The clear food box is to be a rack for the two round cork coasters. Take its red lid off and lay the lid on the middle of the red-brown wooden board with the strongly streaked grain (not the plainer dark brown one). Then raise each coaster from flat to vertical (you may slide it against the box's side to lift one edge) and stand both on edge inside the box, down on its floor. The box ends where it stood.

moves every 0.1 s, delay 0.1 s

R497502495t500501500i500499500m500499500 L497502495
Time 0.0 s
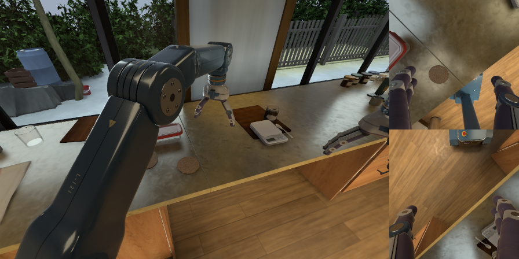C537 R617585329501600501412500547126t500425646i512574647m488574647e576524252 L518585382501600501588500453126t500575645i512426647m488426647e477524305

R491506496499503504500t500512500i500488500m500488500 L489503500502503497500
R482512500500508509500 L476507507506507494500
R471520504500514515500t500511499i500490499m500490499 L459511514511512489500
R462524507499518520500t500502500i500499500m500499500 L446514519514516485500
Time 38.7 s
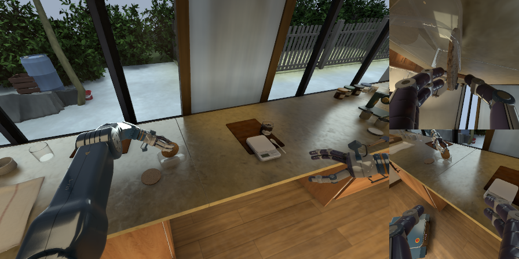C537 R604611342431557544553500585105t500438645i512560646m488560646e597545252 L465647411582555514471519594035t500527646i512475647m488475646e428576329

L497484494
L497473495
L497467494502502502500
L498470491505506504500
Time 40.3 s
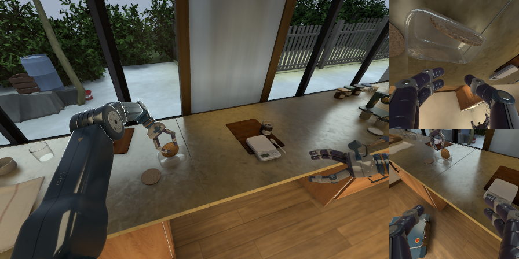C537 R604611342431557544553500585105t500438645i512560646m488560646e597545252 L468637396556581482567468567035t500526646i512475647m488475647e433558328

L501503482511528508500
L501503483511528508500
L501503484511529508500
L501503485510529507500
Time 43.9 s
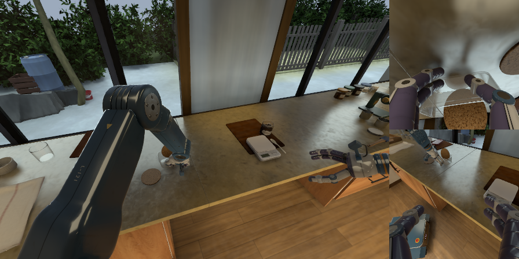C537 R604611342431557544553500585105t500438645i512560646m488560646e597545252 L475662389483589543403490480035t500526646i512475647m488475647e462540321

hold
hold
hold
L496500497500500500500
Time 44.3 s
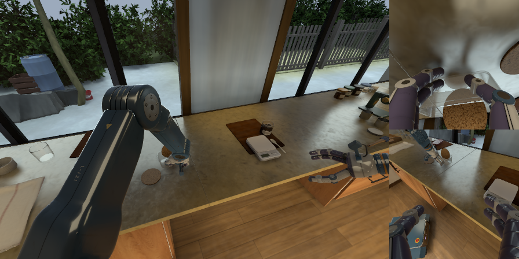C537 R604611342431557544553500585105t500438645i512560646m488560646e597545252 L475662389483589543403491480035t500526646i512475647m488475647e462540321

L496500499
L495500500
L494500500
L494500499
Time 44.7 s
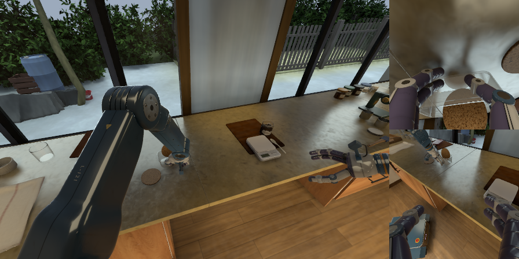C537 R604611342431557544553500585105t500438645i512560646m488560646e597545252 L474662391483589542402491480035t500526646i512475647m488475647e461541321

L493500500500501500500
L492500501500502500500
L490499503501503501500
L488499504501503501500
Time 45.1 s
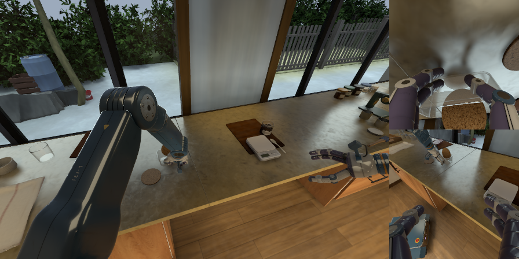C537 R604611342431557544553500585105t500438645i512560646m488560646e597545252 L473662393484589542402491482035t500526646i512475647m488475647e459541322

L487500505500503500500
L487500506500503500500
L487499506501503501500
L489499505501503501500
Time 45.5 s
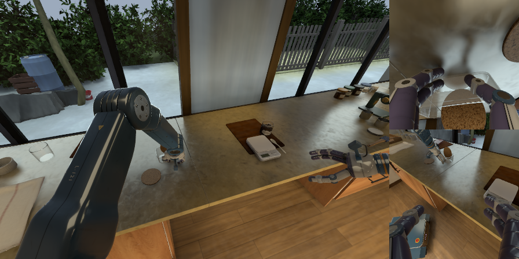C537 R604611342431557544553500585105t500438645i512560646m488560646e597545252 L469662397486589543401491487035t500526646i512475647m488475647e455543323

L490499504500503500500
L491499503500502500500
L491499501501502500500
L492499499
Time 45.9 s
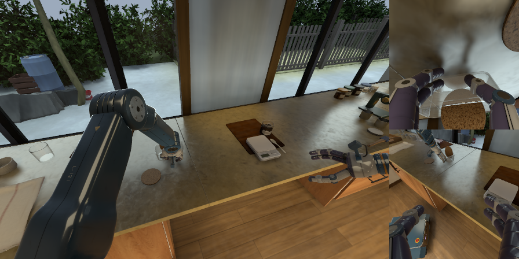C537 R604611342431557544553500585105t500438645i512560646m488560646e597545252 L467662401488589544401491491035t500526646i512475647m488475647e452545324

L493499497500501501500
hold
hold
hold
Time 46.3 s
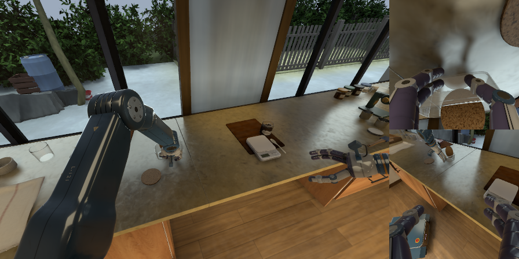C537 R604611342431557544553500585105t500438645i512560646m488560646e597545252 L466662402488589544401491493035t500526646i512475647m488475647e450545325

L500491483
L502480475
L501460478
L498445487501500500500
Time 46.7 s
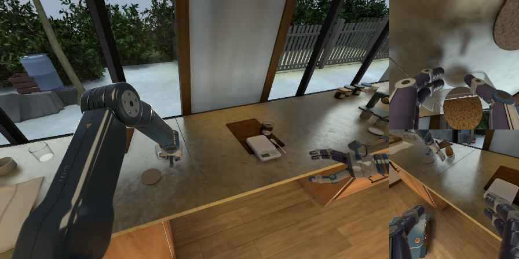C537 R604611342430557544553500585105t500438645i512560646m488560646e597545252 L467656397488589544401491493035t500526646i512475647m488475647e450541322

L496437493
L495440495
L496449497
L497463497
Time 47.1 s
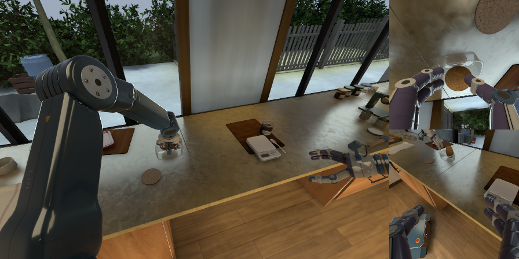C537 R604611342430557544553500585105t500438645i512560646m488560646e597545252 L467632396489589545401491493035t500526646i512475647m488475647e442526313

L497479497
hold
hold
hold
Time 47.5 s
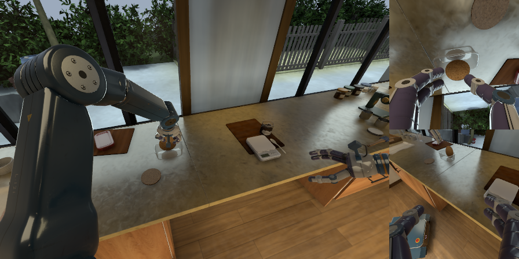C537 R604611342430557544553500585105t500438645i512560646m488560646e597545252 L467625396489589545401491493035t500526646i512475647m488475647e440522309

hold
L489504494495495497500
L481509490490491493500
L473515487485487489500
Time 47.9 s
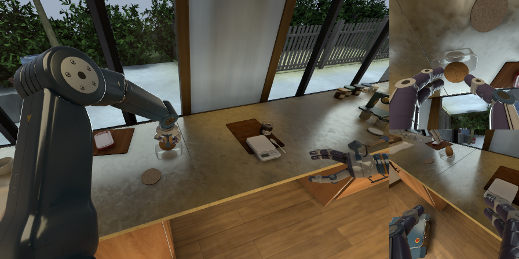C537 R604611342431557544553500585105t500438645i512560646m488560646e597545252 L465626395490591540401493489035t500526646i512475647m488475647e439522310

L467519484481485486500
L464521483479483485500
L465520483479483485500
L465520482478483486500
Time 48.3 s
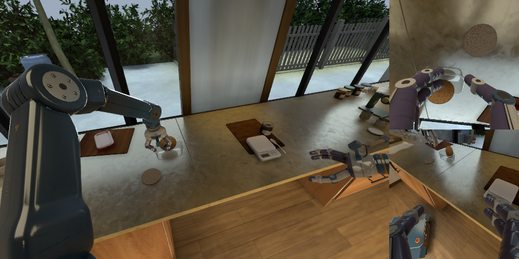C537 R604611342431557544553500585105t500438645i512560646m488560646e597545252 L454634389503599514405507469035t500526646i512475647m488475647e426530313

L465520482478483486500
L465520482479483486500
L466520483480484486500
L470517484483486488500
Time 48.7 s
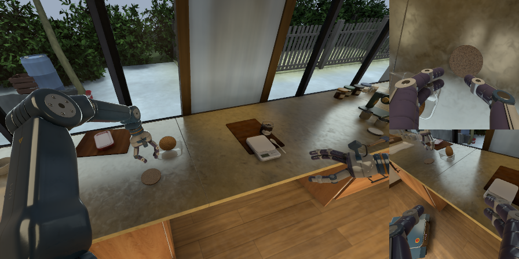C537 R604611342431557544553500585105t500438645i512560646m488560646e597545252 L442643383524596487418513444035t500526646i512475647m488475647e415544316

L477512486486489491500
L486505489492493496500
L493500493497497499500
hold
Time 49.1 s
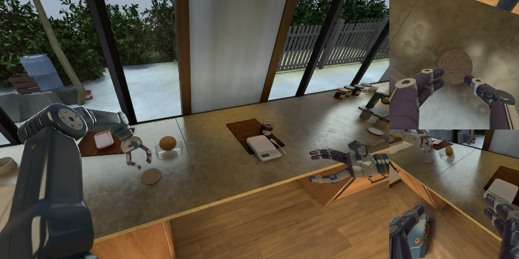C537 R604611342431557544553500585105t500438645i512560646m488560646e597545252 L435648380538589476427512433035t500526646i512475647m488475647e412554319

L497497495
L496499495
L492511500
L488523504500500501500
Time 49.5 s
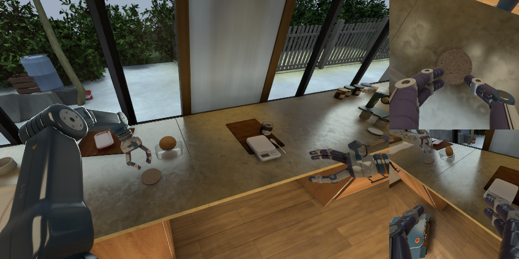C537 R604611342431557544553500585105t500438645i512560646m488560646e597545252 L435649380538589476427512433035t500526646i512475647m488475647e412555320

L487529505
L490527504
L494522499500500500500
L497516495
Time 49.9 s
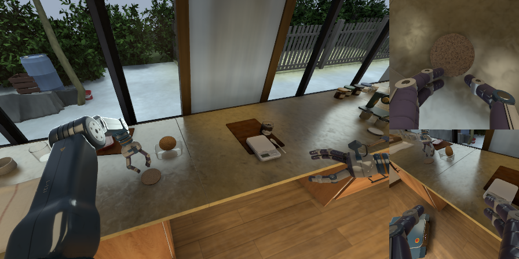C537 R604611342431557544553500585105t500438645i512560646m488560646e597545252 L431661384537589475427512433035t500526646i512475647m488475647e419565325

L498507493
L498501494
hold
hold
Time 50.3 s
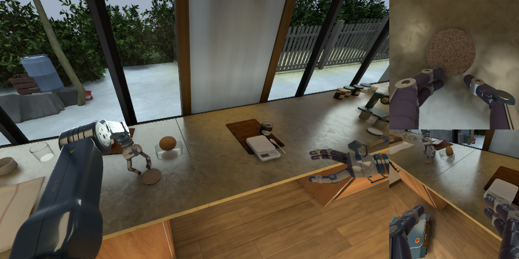C537 R604611342431557544553500585105t500438645i512560646m488560646e597545253 L431664384537589474426512434034t500525645i512475647m488475647e421570327

L503501492
L508501488
L515500483
L521500478t500502501
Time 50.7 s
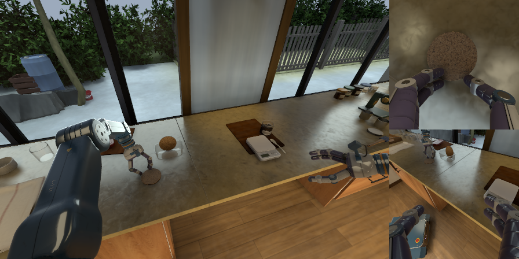C537 R604611342431557544553500585105t500438645i512560646m488560646e597545252 L434664383537589474426512434033t500525645i512475647m488475647e421568327

L528500473
L531500470
L534500468500499500500t500504502
L534500468
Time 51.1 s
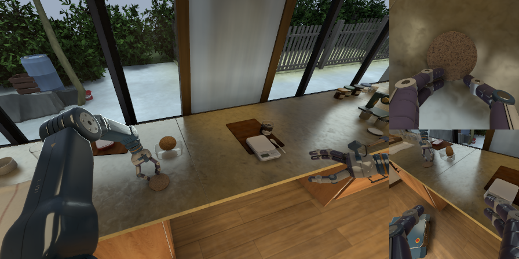C537 R604611342430557544553500585105t500438645i512560646m488560646e597545252 L446664373537590475426512434032t500524645i512475647m488475647e418558324

L533500469
L534501468t500504502
L534501468t500504502
L535501468
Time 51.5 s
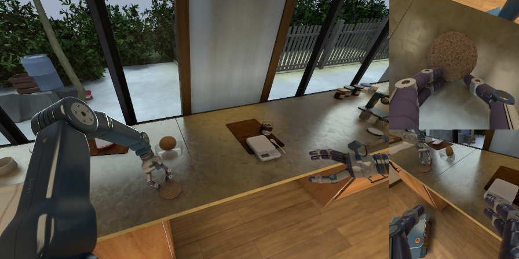C537 R604611342430557544553500585105t500438645i512560646m488560646e597545252 L461664363536590475426512434033t500525645i512475647m488475647e420551322

L535501468
L535502469t500504501
L533502471
L531502473t500504501
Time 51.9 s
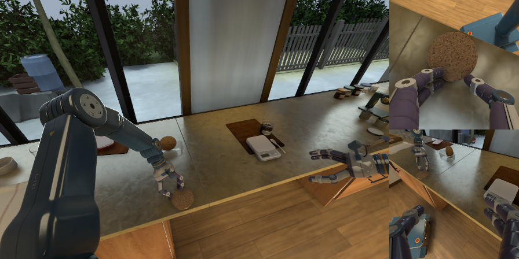C537 R604611342431557544553500585105t500438645i512560646m488560646e597545252 L476664352536590475426511434034t500526646i512475647m488475647e427545322

L523502478t500504501
L514502484
L506502490
L500500494
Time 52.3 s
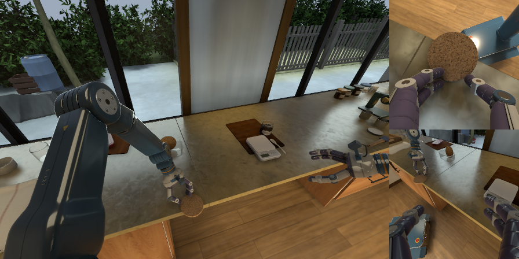C537 R604611342431557544553500585105t500438645i512560646m488560646e597545252 L486664345536590475426511434035t500526645i512475647m488475647e437541322

L497489495499498498500
L496478494496495497500
L498478488489488494500t500499500
L501485481483482491500t500497499
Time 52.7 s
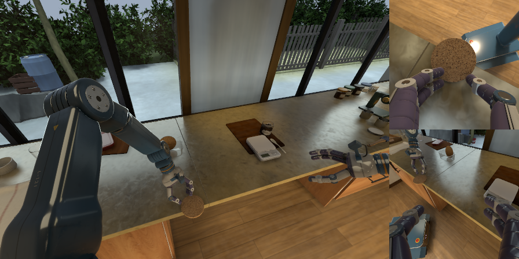C537 R604611342430557544553500585105t500438645i512560646m488560646e597545252 L486659343540588473429511430038t500529646i512475647m488475647e433539320

L503491477478479489500
L503495478477480489500
L503496478477479489500
L503496478477480490500
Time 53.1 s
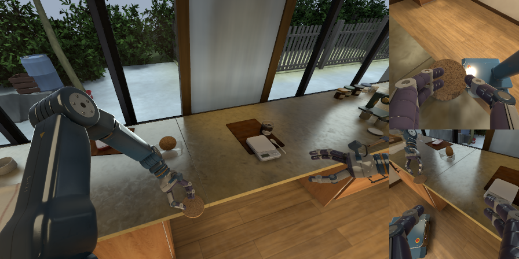C537 R604611342431557544553500585105t500438645i512560646m488560646e597545252 L490656335561570463453495412035t500527645i512475647m488475647e424544320

L502495477476479490500
L502495477477480490500
L501495477477480490500
L501495478476480490500
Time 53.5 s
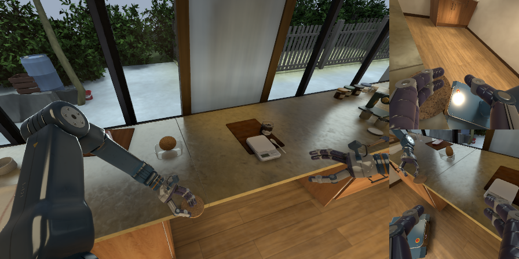C537 R604611342430557544553500585105t500438645i512560646m488560646e597545252 L493654326581548465477470407035t500527645i512475647m488475647e414553320

L500494478476480491500
L500494478477480491500
L499496477476480492500
L497498479476481493500
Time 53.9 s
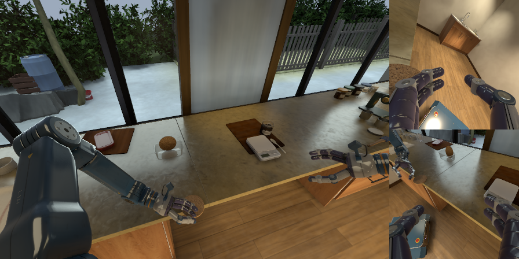C537 R604611342430557544553500585105t500438645i512560646m488560646e597545252 L496652318594525478497442419035t500527645i512475647m488475647e406562318

L497503482475481494500
L498508485475481496500
L500513488475480497500
L502516491475480498500
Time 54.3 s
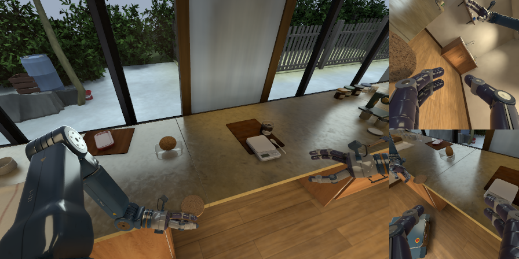C537 R604611342431557544553500585105t500438645i512560646m488560646e597545252 L496654313599514498510417445035t500527645i512475647m488475647e407570320

L503518496475479499500
L504519500475479499500
L503520507477478499500
L503519512479477499500
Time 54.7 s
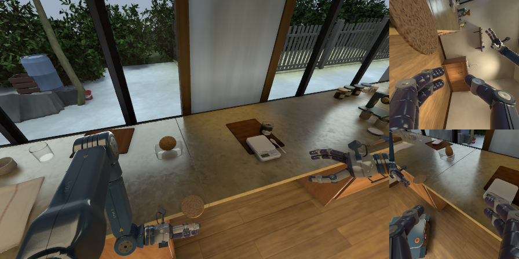C537 R604611342431557544553500585105t500438645i512560646m488560646e597545252 L498662313596515522519404482035t500527645i512475647m488475647e425579328

L503514516484479498500
L503508517488483498500
L501503512494490498500
hold
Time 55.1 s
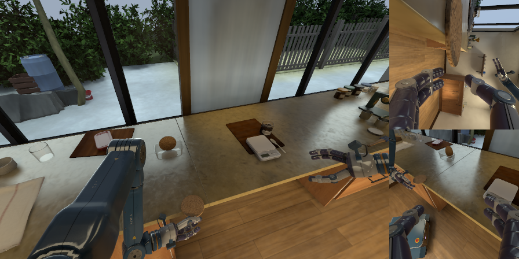C537 R604611342431557544553500585105t500438645i512560646m488560646e597545252 L499668320588520543519402508035t500527645i512475647m488475647e444586331

L498499500500499500500
hold
L498499501t500495500i500505500m500505500
L495500513
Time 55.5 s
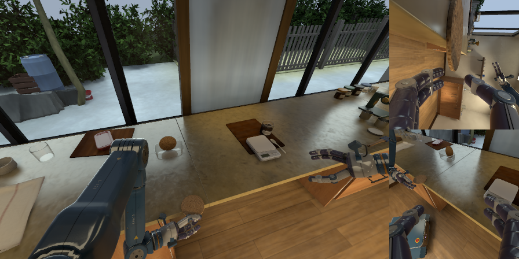C537 R604611342431557544553500585105t500438645i512560646m488560646e597545252 L499668321587520544518402509035t500526645i512475647m488475647e446586331

L491500524t500495500i500506500m500505500
L492499520t500495500i500506500m500505500
Lt500495500i500506500m500505500
L498499500t500495500i500506500m500505500
